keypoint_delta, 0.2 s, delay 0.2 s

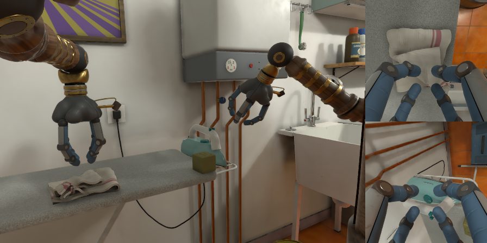R 232 134 938, -37 80 48, -55 23 -80, 45, tips 0 -32 179, 32 0 179, 0 32 178, -32 0 179. L -301 195 651, 0 100 0, 95 0 -32, 35, tips 0 27 179, 27 0 179, 0 -27 179, -27 0 179. Camera 1181, -1 15 99, 100 4 0

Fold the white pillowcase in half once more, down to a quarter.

R500500500502499504498501497t500501500i500500500m500500500r500500499 L524542500497499505503500493t500499500i499500500m500502500r501500500
